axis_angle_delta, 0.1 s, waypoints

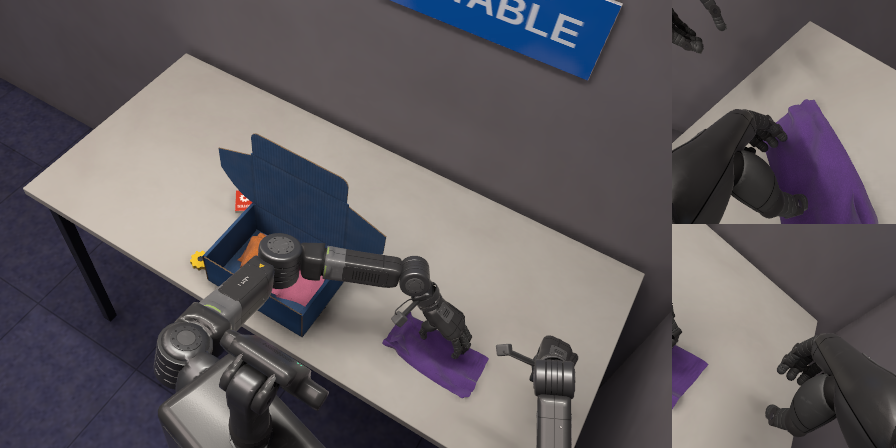R 604 -227 977, 6 2 -100, 96 28 7, 40, tips 14 19 124, 21 74 126, 4 74 125, -13 74 122, -27 77 110. L 547 -21 852, 0 -2 -100, -25 97 -2, 70, tips 15 -4 124, 21 -89 125, 4 -89 125, -13 -90 121, -27 -88 109. Base. Camera -168 -320 2297, 43 40 -81, 72 -69 4

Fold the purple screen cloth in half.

right position: 0.0 0.0 0.0; gripper: 4.0; thumb: 0.0 0.0 0.0; index: 0.0 -0.1 0.0; middle: 0.0 0.0 0.0; ring: 0.0 0.0 0.0; little: 0.0 -0.1 0.0
left position: -0.4 0.0 -1.9; rotation: 0.09 -0.14 0.99 0.4; gripper: 7.0; thumb: 0.0 0.0 0.0; index: 0.0 0.0 0.0; middle: 0.0 0.0 0.0; ring: 0.0 0.0 0.0; little: -0.1 -0.4 -0.1
base: 0.0 0.0 0.0
